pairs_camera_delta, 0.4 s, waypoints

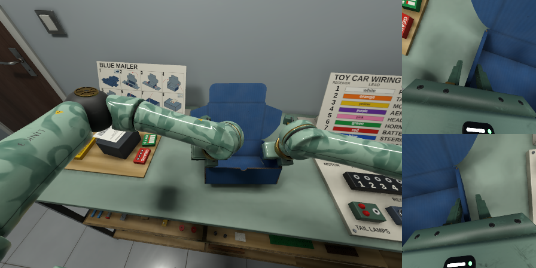R 257 79 535, 13 31 94, 99 -7 -11, 31. L 9 83 526, -20 34 92, 98 3 20, 31. Base. Head 8 46. Camera 1320, 0 -70 -72

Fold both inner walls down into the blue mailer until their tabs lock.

R: position x=+4 y=+14 z=+5 rotation rx=-0.1 ry=+0.8 rz=-0.5 grip=-1 | L: position x=-3 y=+18 z=+6 rotation rx=-0.1 ry=-0.8 rz=+0.1 grip=-1 | base forward=+0 left=+0 turn_left=+0.0
